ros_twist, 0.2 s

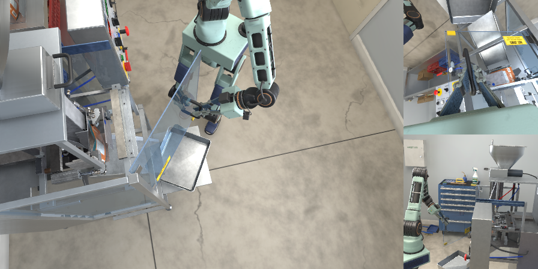R 392 165 92, 33 -68 -66, 90 44 0, 11. Camera 755 344 964, -31 -13 -94, -53 85 6

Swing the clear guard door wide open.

twist: {linear: {x: 0.022, y: 0.231, z: 0.000}, angular: {x: 0.00, y: 0.00, z: 0.00}}
gripper: {position: 0.008}
